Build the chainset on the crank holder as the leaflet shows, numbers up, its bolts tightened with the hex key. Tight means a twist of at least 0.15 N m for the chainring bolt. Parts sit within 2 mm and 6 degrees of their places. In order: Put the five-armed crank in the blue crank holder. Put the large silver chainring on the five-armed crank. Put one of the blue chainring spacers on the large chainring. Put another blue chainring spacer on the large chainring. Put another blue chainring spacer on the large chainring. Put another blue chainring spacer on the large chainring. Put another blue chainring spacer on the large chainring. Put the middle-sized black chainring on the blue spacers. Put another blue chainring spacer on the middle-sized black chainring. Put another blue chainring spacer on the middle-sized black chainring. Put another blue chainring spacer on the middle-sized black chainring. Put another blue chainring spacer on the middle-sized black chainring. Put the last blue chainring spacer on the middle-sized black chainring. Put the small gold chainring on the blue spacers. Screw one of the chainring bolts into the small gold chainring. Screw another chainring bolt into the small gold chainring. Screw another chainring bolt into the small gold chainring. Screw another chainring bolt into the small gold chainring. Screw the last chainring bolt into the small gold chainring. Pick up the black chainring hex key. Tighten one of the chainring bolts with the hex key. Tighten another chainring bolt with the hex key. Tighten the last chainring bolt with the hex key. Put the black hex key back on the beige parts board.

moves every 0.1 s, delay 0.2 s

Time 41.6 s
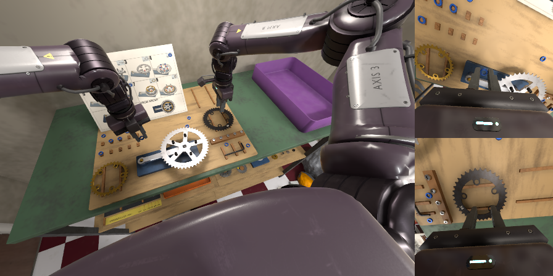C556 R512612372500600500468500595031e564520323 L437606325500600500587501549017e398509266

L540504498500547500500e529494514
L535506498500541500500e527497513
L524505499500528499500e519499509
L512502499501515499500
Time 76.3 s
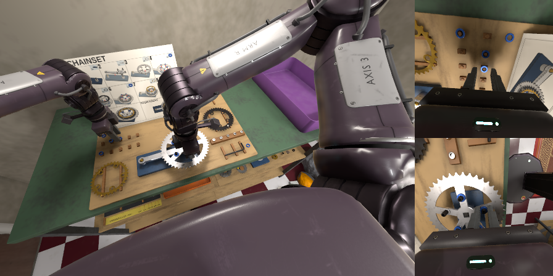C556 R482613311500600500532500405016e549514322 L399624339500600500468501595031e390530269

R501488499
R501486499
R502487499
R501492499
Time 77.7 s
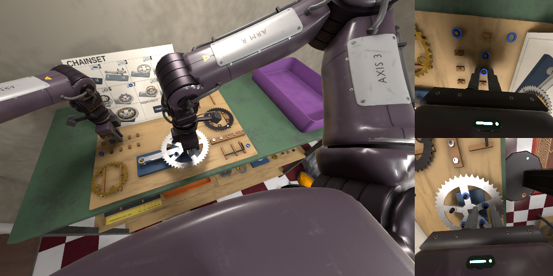C556 R482607313501600500524500403026e552512321 L399627339500600500468500595018e390531269

R517498537501552501500e512499498 L522448497501499500500
R517498538501553501500e511505501 L539458494e513475502
R516499540500552500500e508510504 L553472495e520476508
R516501541500553500500e504506502 L561486496e524481513
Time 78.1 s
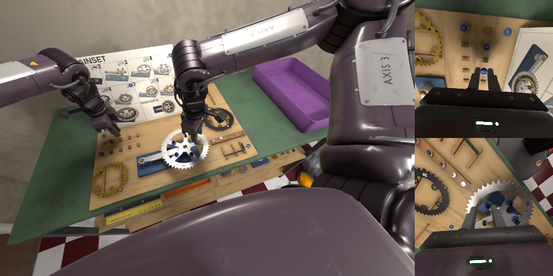C556 R488607329500600500454500411034e559513321 L403613338500600501468499595017e390525267

R516501541500553500500e501502501 L564496495e524490515
R515499539501553500500e499506502 L564499494e524498518
R515498538501553500500e498510505 L563499493e526501519
R515499538501552500500e494507504 L563499493e532496519
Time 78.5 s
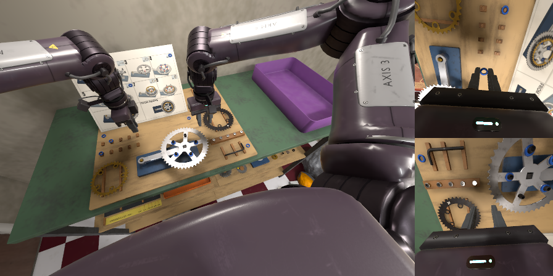C556 R495607347500600499404500473034e562515321 L429606336499600500468500595017e399516271

R515499539501553500500e489504504 L563500494e537494518
R515501539500553500500e487509506 L560503495e537500518
R514504538500552500500 L554506495
R513515537501550499500 L537506496
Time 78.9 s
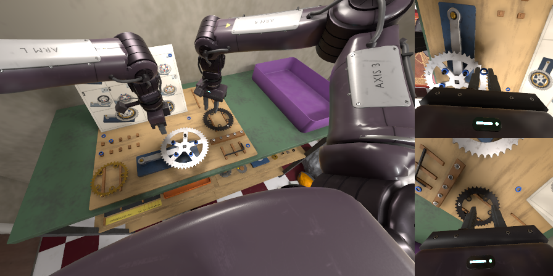C556 R503607368500600500421500561034e559519323 L460606334499600500468500595017e416514280

R512523533501545499500 L519503497
R508517522501531500500 L506501498
R503506510501517500500
R501500503501507500500
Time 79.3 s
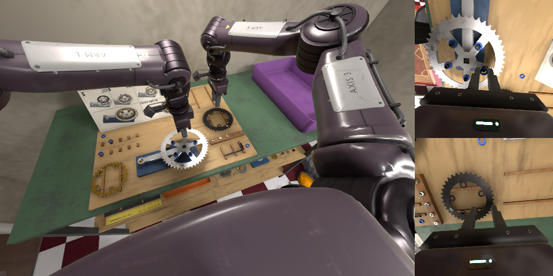C556 R508613382500600499476501597034e554527326 L474608332500600500468500595017e422516283

hold
hold
R500500498500500500500
hold
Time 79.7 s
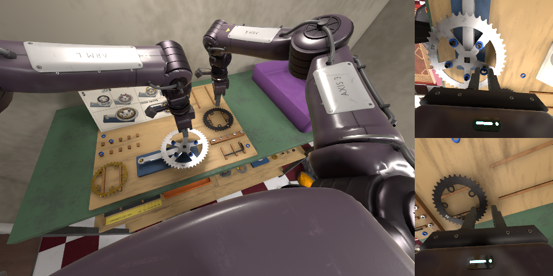C556 R509615386500600500491500600034e553529327 L475608332500600500468500595017e422516283

hold
R499498497
L498499498
R499499498
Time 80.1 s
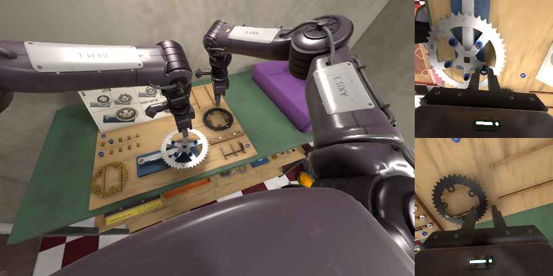C556 R509615385500600500491500600034e553529327 L475608332500600500468500595017e422516283

R499499498
hold
hold
L499500499
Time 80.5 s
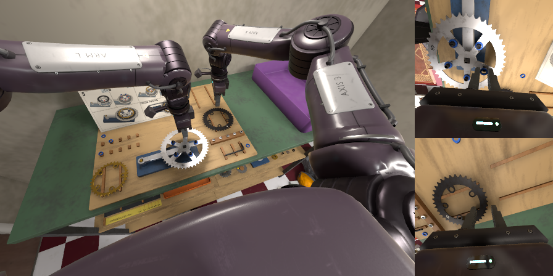C556 R509615385500600500491500600034e553529327 L474608332500600500468500595017e422516283

L499501499
L500503499
L500504499
L499504499
L499503499
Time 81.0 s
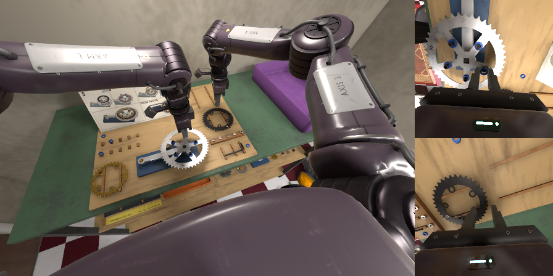C556 R509615385500600500491500600034e553529327 L474609333500600500468500595017e422517283

L499503498
L499504498
L499505498
L500504499
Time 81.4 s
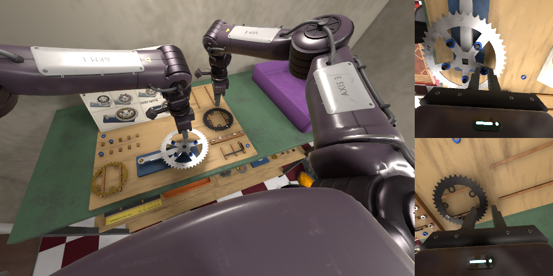C556 R509615385500600500491500600034e553529327 L474611333500600500468500595017e422518284

L500503499
hold
hold
L499499498
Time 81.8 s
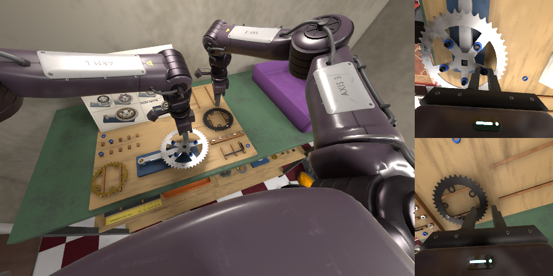C556 R509615385500600500491500600034e553529327 L474613333500600500468500595017e422519284

hold
R500504498 L499499499500500500510
R500516498 L500499499500500500509
R500523498
R500522499
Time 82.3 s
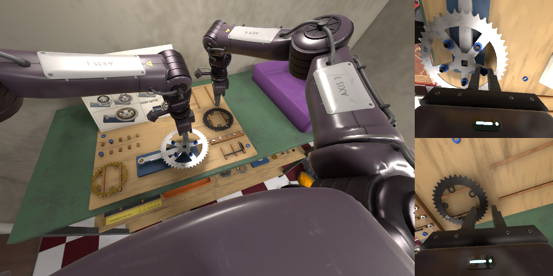C556 R509616385500600500491500600034e553530327 L474613333500600500468500595017e422519285

R500516499 L499496498
R499511498 L499490498
R499506497500500500466 L499486498
L499485498
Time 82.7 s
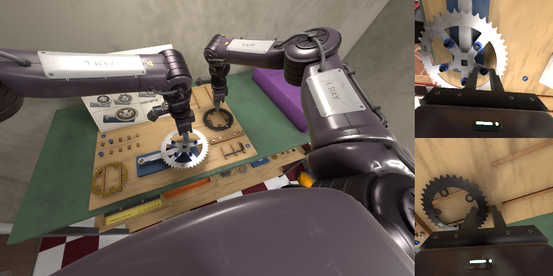C556 R509626385500600500491500600034e553535328 L474613333500600500468500595026e422519284

L500488499
L500494499
R500499499
hold
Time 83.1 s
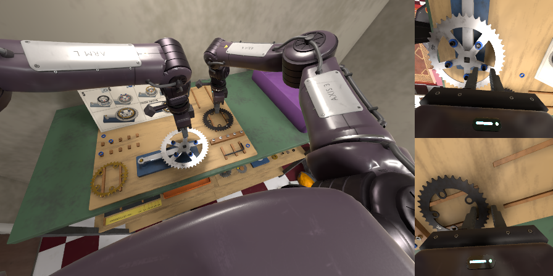C556 R509628385500600500491500600033e553536328 L474607333500600500468500595026e422516283

hold
hold
hold
R499492498 L494499499500500500504
R499483498e495491499 L485499499
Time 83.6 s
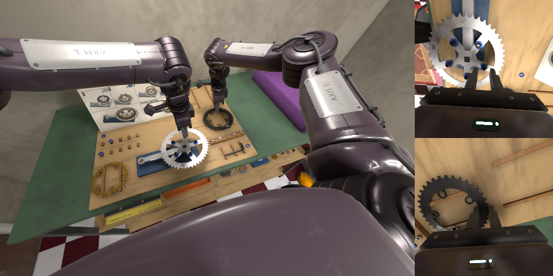C556 R509628385500600500491500600021e553536328 L474607333500600500468500595026e422516283

R499465496e497481497 L468499499e482496492
R496452491500502499500e498473494 L452499499e473496487
R489457477500508500500e502473493 L443499499e468498484
R482471462500514500500e506476492 L438499500e469500483
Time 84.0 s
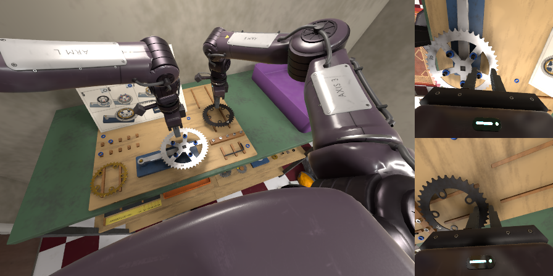C556 R508617384500600500492500600021e553531327 L464607333500600500468500595030e417515281

R477485450499520500500e506480492 L437499500e472500483
R473495442499523500500e503489495 L438499500e476500483
R471499440499523500500e498492497 L439500501e479501484
R471499440499523500500e493493498 L439500501e482503486
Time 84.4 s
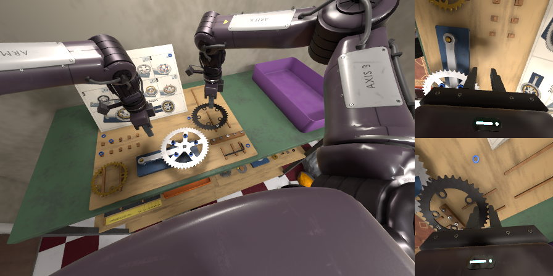C556 R500606367500600501517499599021e558519323 L437607334500600500468500595030e403514273

R472499442499522500500e488491498 L438502500e485504489
R476501448499520500500e486493499 L439507500e488507492
R483505464499513501500e488500501 L442520501e486519498
R491508481498507501500 L449531501e486531502
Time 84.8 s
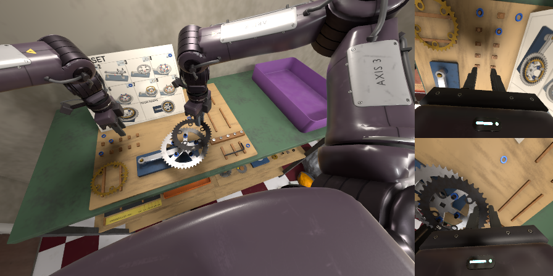C556 R487606339501600501553499585021e556514322 L406608335500600500468500595030e392515264

R496506493 L466528500e490528503
L483518500
L494507499
hold
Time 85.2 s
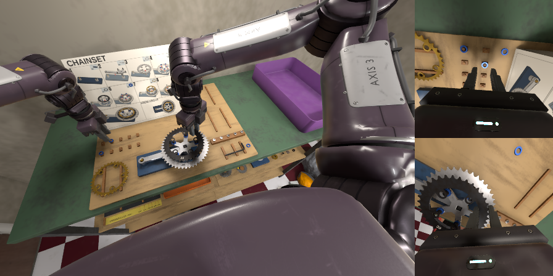C556 R484609335500600500558500581021e554515322 L390619335500600499468501595030e388524264

hold
R501499499
hold
hold
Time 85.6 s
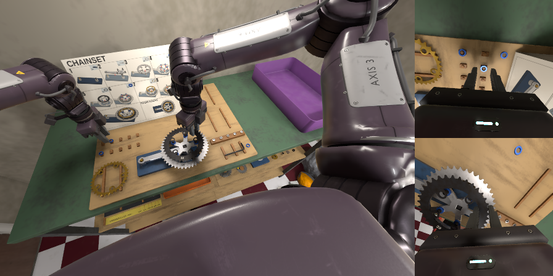C556 R484609335500600500558500582021e554515323 L389620335500600500468500595030e387525264

R502499500 L502499499
L503499499
R502499500 L503499499
hold
